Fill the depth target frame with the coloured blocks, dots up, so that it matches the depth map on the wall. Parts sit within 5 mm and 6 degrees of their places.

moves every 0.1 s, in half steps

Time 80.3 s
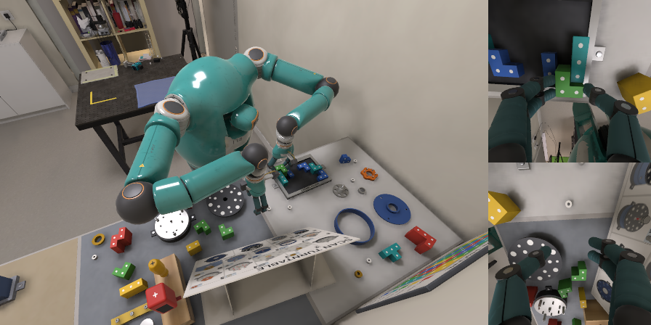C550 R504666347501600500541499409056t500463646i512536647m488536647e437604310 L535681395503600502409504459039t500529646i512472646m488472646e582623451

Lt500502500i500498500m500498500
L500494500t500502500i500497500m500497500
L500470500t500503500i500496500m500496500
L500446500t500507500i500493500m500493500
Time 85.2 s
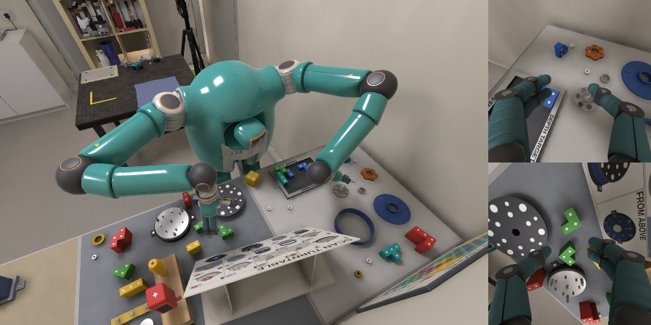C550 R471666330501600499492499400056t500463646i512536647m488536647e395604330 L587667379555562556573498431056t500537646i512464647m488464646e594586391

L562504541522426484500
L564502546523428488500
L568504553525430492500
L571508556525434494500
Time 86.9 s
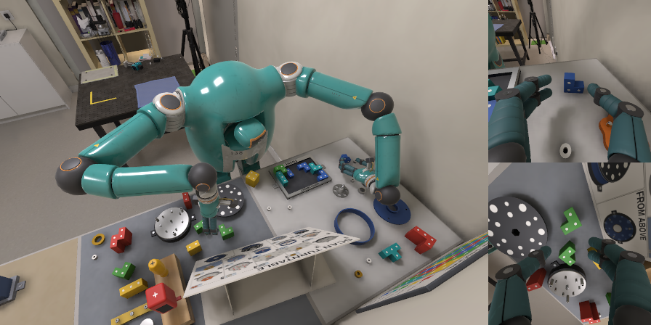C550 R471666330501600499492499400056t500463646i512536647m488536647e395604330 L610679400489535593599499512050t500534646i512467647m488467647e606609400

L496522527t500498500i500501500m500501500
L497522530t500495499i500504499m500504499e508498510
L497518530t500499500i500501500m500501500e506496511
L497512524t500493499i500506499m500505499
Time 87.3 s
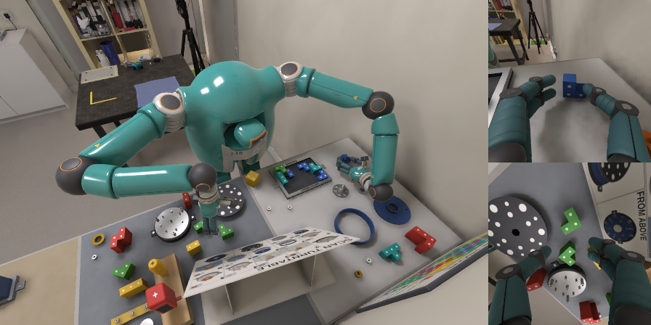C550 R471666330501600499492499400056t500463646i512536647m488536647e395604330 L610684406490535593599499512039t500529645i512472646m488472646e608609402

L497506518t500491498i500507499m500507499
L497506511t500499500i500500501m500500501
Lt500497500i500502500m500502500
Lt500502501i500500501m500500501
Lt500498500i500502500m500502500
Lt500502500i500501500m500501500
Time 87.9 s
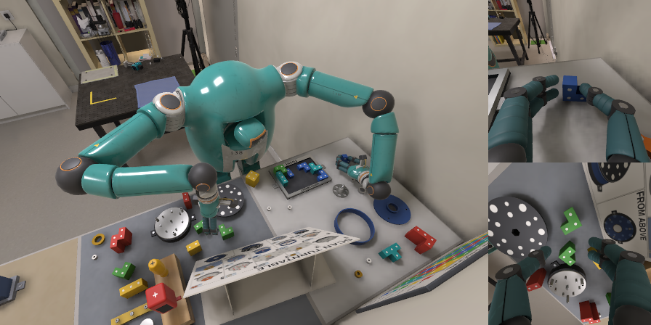C550 R471666330501600499492499400056t500463646i512536647m488536647e395604330 L609685408489535593599499512030t500524645i512476647m488476646e609609403

Lt500497500i500504500m500504500
Lt500496500i500505500m500505500
hold
Lt500496500i500505500m500505500
Lt500496501i500505500m500505500
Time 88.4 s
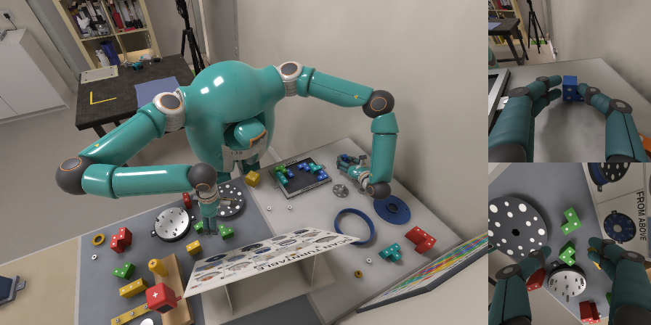C550 R471666330501600499492499400056t500463646i512536647m488536647e395604330 L609685408489535593599499512022t500520645i512481647m488481646e609609403

Li500505500
Lt500501500i500501500m500505500
Lt500494497i500504498m500504498
Lt500487495i500509497m500508497
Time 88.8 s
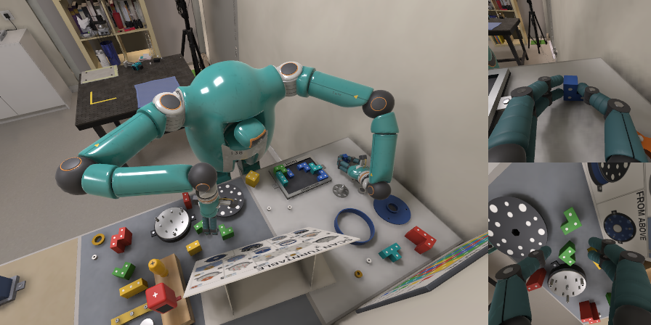C550 R471666330501600499492499400056t500463646i512536647m488536647e395604330 L609685408489535593599499512019t500519646i512483647m488484647e609609403

Lt500481492i500513495m500511495
Lt500483493
Li500514495m500513495
hold
hold
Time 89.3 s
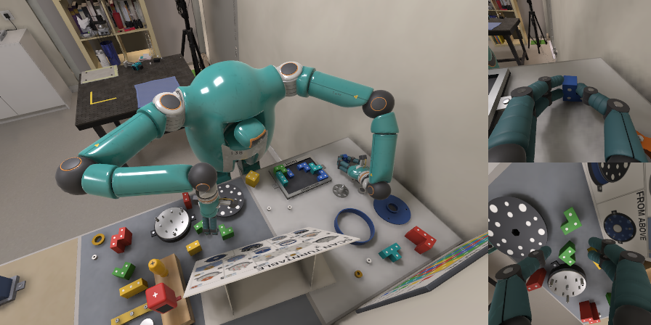C550 R471666330501600499492499400056t500463646i512536647m488536647e395604330 L609685408489535593599499512016t500517645i512484646m488484646e609609403

L501494502
L501472502
L498444501
L483414499496500499500
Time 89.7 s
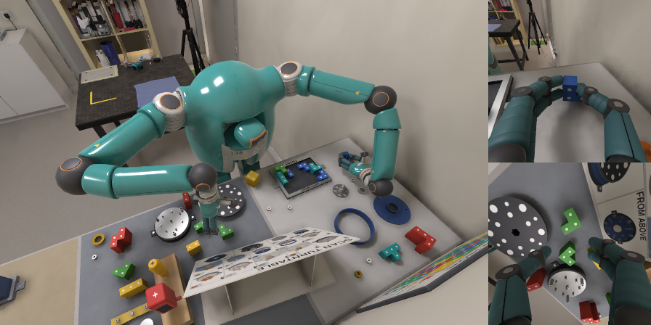C550 R471666330501600499492499400056t500463646i512536647m488536647e395604330 L609679408490535593599499512016t500517645i512484646m488484646e610604405

L464400499489500497500
L435422501476502497500
L408456501463506497500
L399480500454506496500
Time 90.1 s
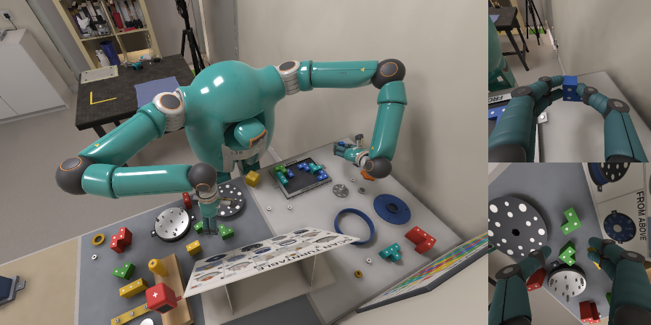C550 R471666330501600499492499400056t500463646i512536647m488536647e395604330 L596663409493551586600498509016t500517645i512484646m488484646e612587415

L401492499448506496500
L405498494444506497500e501454546
L409498486442508498500e499460540
L417496473441508501500e497466535
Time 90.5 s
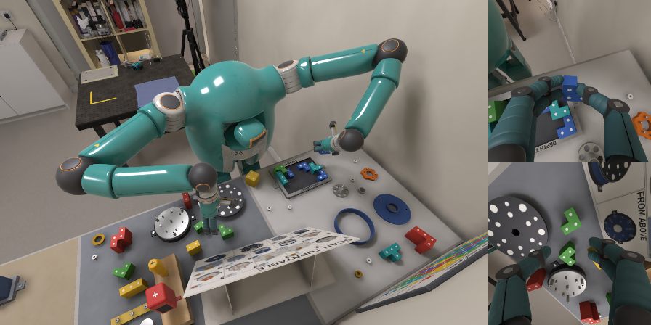C550 R471666330501600499492499400056t500463646i512536647m488536647e395604330 L576663407500581559600497503016t500517645i512484646m488484646e612577425

L427498459441508501500
L441500442442508502500
L456500430440508503500
L472498421441506505500
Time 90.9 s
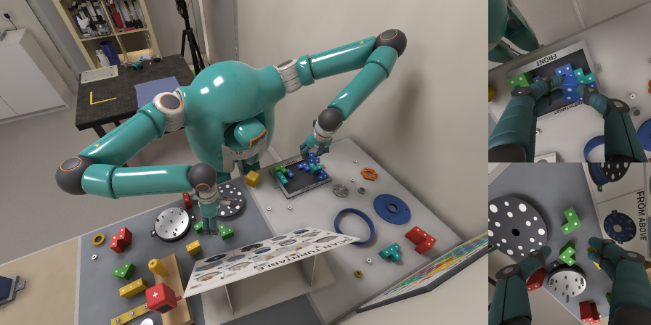C550 R471666330501600499492499400056t500463646i512536647m488536647e395604330 L563663394503598519600497497016t500517645i512484646m488484646e611572428

L484498415442508504500
L493500408447508505500e503504508
L495506403451508504500
L498530404457506504500
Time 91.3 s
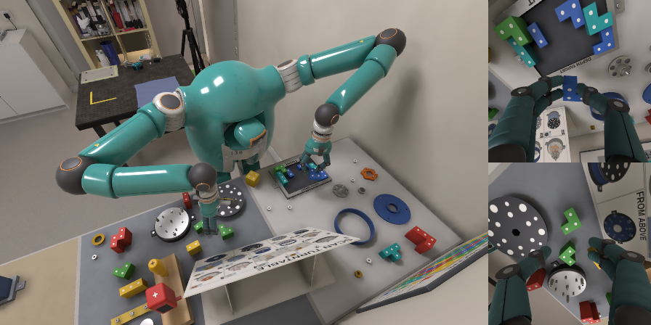C550 R471666330501600499492499400056t500463646i512536647m488536647e395604330 L561663374500598480600498492016t500517645i512484646m488484646e611573430

L499558414468504504500
L500588443482502502500
L500604475e504564444
L501588496e507562464
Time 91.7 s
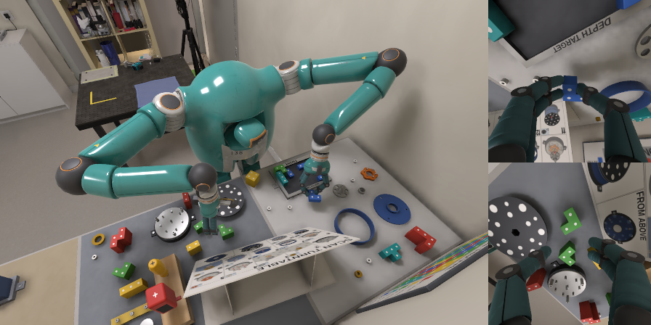C550 R471666330501600499492499400056t500463646i512536647m488536647e395604330 L560679361498594465600498490016t500517645i512484646m488484646e612585418

L503556501e510554486
L503532501
L502518499
hold
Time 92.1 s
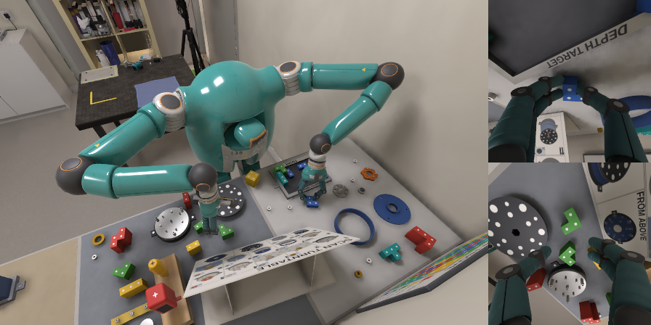C550 R471666330501600499492499400056t500463646i512536647m488536647e395604330 L561688360499594465600498491016t500517645i512484646m488484646e613592416

hold
hold
Lt500492497i500507498m500507498
Lt500501500i500501500m500501500
Lt500502500i500499500m500498500
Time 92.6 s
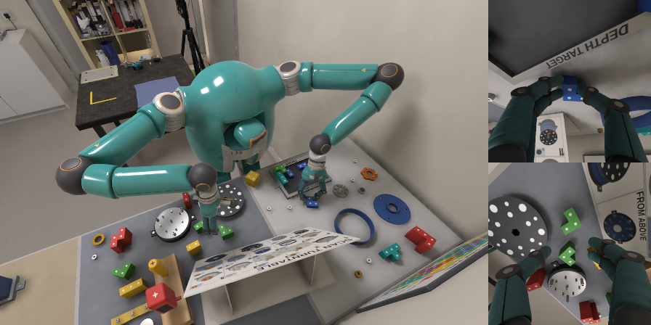C550 R471666330501600499492499400056t500463646i512536647m488536647e395604330 L561688360499594465600498491018t500519645i512483647m488483647e613593416

Lt500502500i500497500m500497500
Lt500503500i500496500m500496500
Lt500508500i500491500m500492500
Lt500516500i500484500m500484500
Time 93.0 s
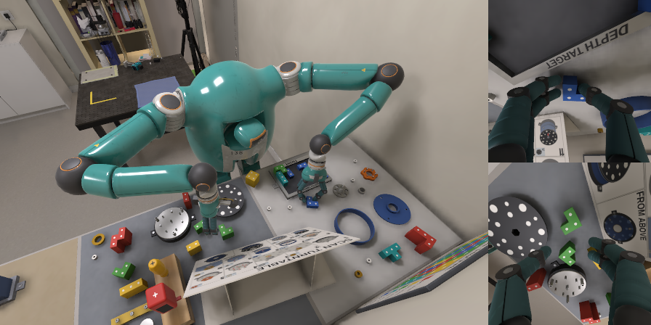C550 R471666330501600499492499400056t500463646i512536647m488536647e395604330 L561688360499594465600498491029t500524645i512478647m488478647e613593416

Lt500515500i500484500m500484500
hold
Lt500505500
hold
hold
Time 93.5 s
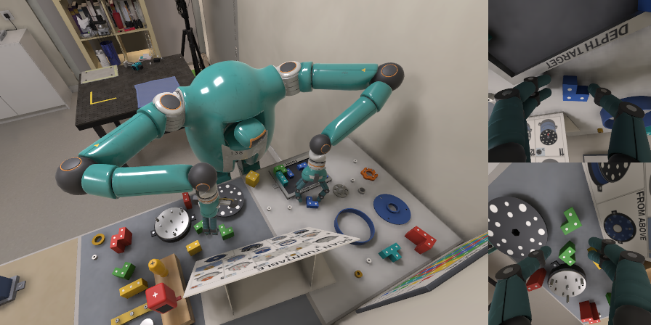C550 R471666330501600499492499400056t500463646i512536647m488536647e395604330 L561688360499594465600498491056t500537645i512464647m488464647e613593416

hold
hold
L501488504
L501464510
L502442512502500499500
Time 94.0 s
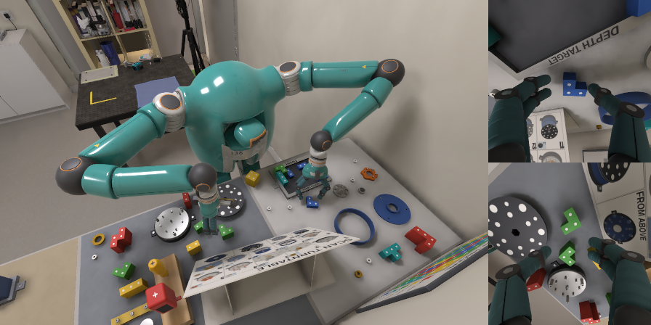C550 R471666330501600499492499400056t500463646i512536647m488536647e395604330 L561683362499594465600498491056t500537645i512464647m488464647e614590418

L501432510508500499500e494446525
L500438506516500499500e487446511
L501452502520500497500e482456496
L499466498525500498500
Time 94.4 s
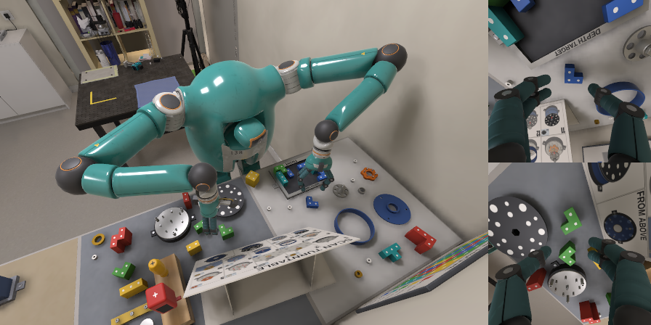C550 R471666330501600499492499400056t500463646i512536647m488536647e395604330 L561671364500597476600498490056t500537645i512464647m488464647e612580421

L501468497527500497500
L499468498524500496500
L499470498522500497500
L497474499518500498500
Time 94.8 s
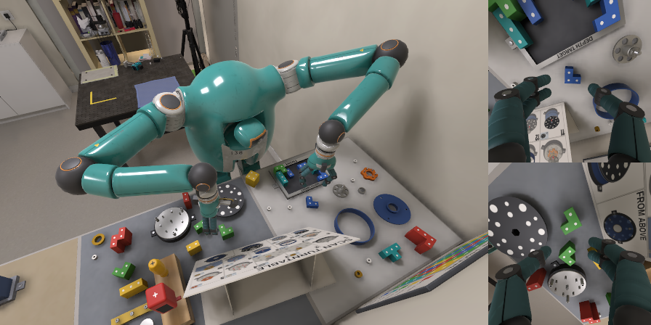C550 R471666330501600499492499400056t500463646i512536647m488536647e395604330 L561664364501600494599498490056t500537645i512464647m488464647e608576417

L499480498513500500500
L499486498506500500500
L500492500504500499500
L500496500
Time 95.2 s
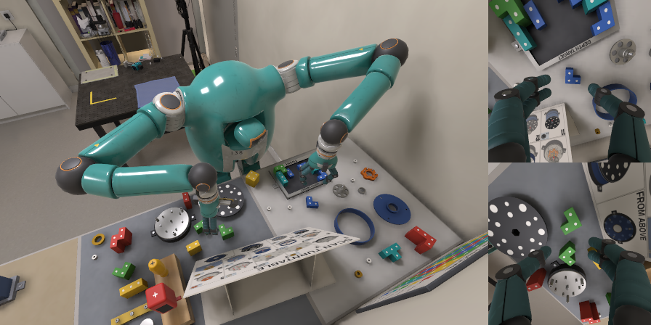C550 R471666330501600499492499400056t500463646i512536647m488536647e395604330 L560662364502600499599498490056t500537645i512464647m488464647e607574415

hold
hold
hold
L506514485
L509528470
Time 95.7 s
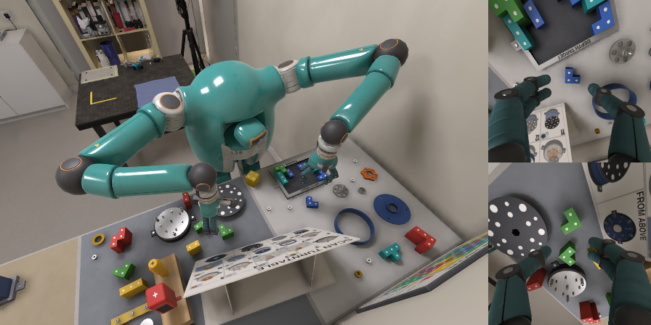C550 R471666330501600499492499400056t500463646i512536647m488536647e395604330 L561662363502600499599498490056t500537645i512464647m488464647e606575414

L510544465
L507552470
L504546482
L502530493e495510485
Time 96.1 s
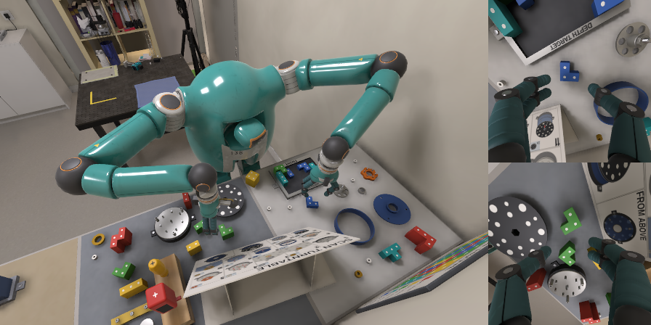C550 R471666330501600499492499400056t500463646i512536647m488536647e395604330 L563672356502600499599498490056t500537645i512464647m488464647e605581408

L500516500
L500508500
hold
L500502500
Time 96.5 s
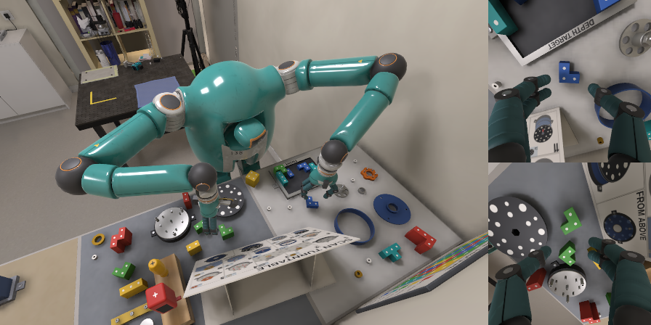C550 R471666330501600499492499400056t500463646i512536647m488536647e395604330 L563675356502600499599498490056t500537645i512464647m488464647e605581407

hold
hold
L501526502t500499500i500501500m500501500
L501552502500498500500t500496500i500503500m500503500
L501556502t500499500i500501500m500501500
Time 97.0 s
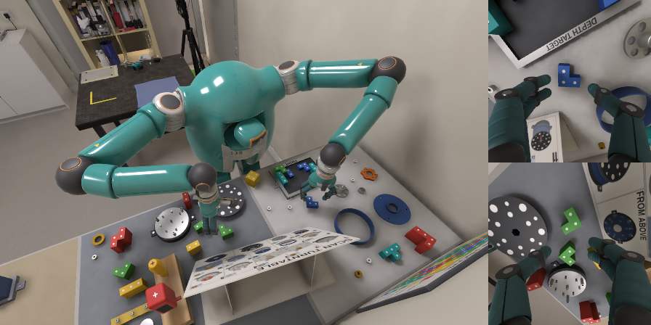C550 R471666330501600499492499400056t500463646i512536647m488536647e395604330 L563680357502600499600498490055t500536645i512464647m488464647e605584405

L500542500t500496500i500503500m500503500
L500528500500500500500t500501500i500501500m500501500
L500516500
Lt500501500i500499500m500499500
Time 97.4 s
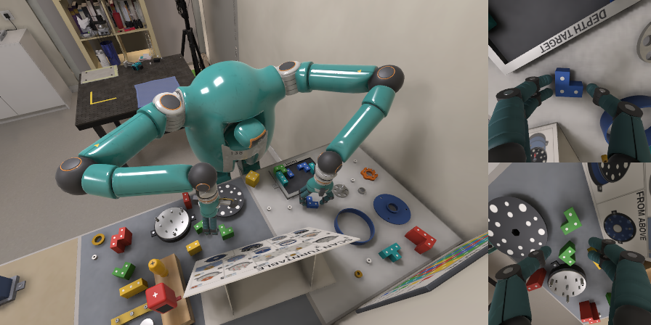C550 R471666330501600499492499400056t500463646i512536647m488536647e395604330 L563687356502600499600498491052t500535645i512466647m488466647e605588403

hold
L500500500
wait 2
L500502500t500495500i500505500m500505500
L499504498
Lt500495500i500505500m500505500
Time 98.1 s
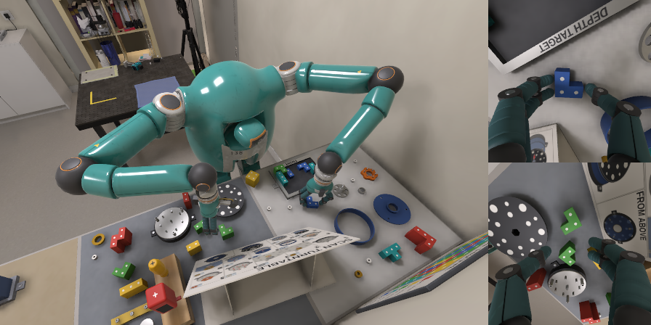C550 R471666330501600499492499400056t500463646i512536647m488536647e395604330 L563688356502600499600498491046t500532645i512469647m488469647e605588402

Lt500495500i500505500m500505500
Lt500495500i500505500m500505500
Lt500495500i500506500m500505500
Lt500498499i500502499m500502499
L500496500t500494498i500505498m500504498
L500474500t500489497i500508498m500507498
